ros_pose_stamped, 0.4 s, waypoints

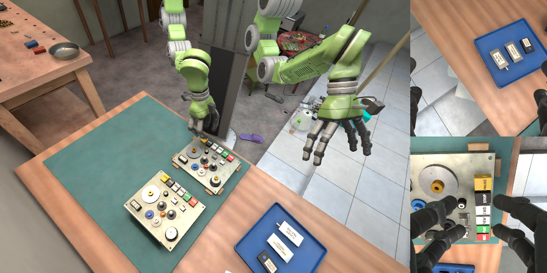R 442 101 949, 8 23 -97, -95 30 0, 36, tips 18 -29 146, 18 23 147, -18 24 146, -18 -23 147. L 508 470 1120, 53 36 -77, 56 -83 0, 126, tips 18 74 147, 18 -74 147, -18 -74 147, -18 74 147. Base. Camera 886 219 1518, -58 -16 -80, -35 93 8
right_pose: {position: {x: 0.4425, y: 0.1006, z: 0.9487}, orientation: {x: -0.586, y: 0.801, z: 0.072, w: 0.101}}
right_gripper: {position: 0.0364}
right_thumb: {thumb_x: 0.0183, thumb_y: -0.0294, thumb_z: 0.1462}
right_index: {index_x: 0.0184, index_y: 0.0230, index_z: 0.1465}
right_middle: {middle_x: -0.0184, middle_y: 0.0236, middle_z: 0.1462}
right_ring: {ring_x: -0.0184, ring_y: -0.0232, ring_z: 0.1465}
left_pose: {position: {x: 0.5083, y: 0.4696, z: 1.1204}, orientation: {x: -0.898, y: -0.278, z: -0.326, w: 0.100}}
left_gripper: {position: 0.1261}
left_thumb: {thumb_x: 0.0184, thumb_y: 0.0740, thumb_z: 0.1466}
left_index: {index_x: 0.0184, index_y: -0.0741, index_z: 0.1465}
left_middle: {middle_x: -0.0184, middle_y: -0.0741, middle_z: 0.1465}
left_ring: {ring_x: -0.0184, ring_y: 0.0741, ring_z: 0.1465}
base: {forward: 0.0000, left: 0.0000, turn_left: 0.000}

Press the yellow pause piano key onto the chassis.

right_pose: {position: {x: 0.4525, y: 0.0535, z: 0.9711}, orientation: {x: -0.587, y: 0.800, z: 0.072, w: 0.099}}
right_gripper: {position: 0.0732}
right_thumb: {thumb_x: 0.0181, thumb_y: -0.0448, thumb_z: 0.1463}
right_index: {index_x: 0.0184, index_y: 0.0445, index_z: 0.1467}
right_middle: {middle_x: -0.0184, middle_y: 0.0445, middle_z: 0.1462}
right_ring: {ring_x: -0.0184, ring_y: -0.0455, ring_z: 0.1464}
left_pose: {position: {x: 0.5086, y: 0.4689, z: 1.1205}, orientation: {x: -0.898, y: -0.278, z: -0.326, w: 0.100}}
base: {forward: 0.0000, left: -0.0001, turn_left: 0.000}
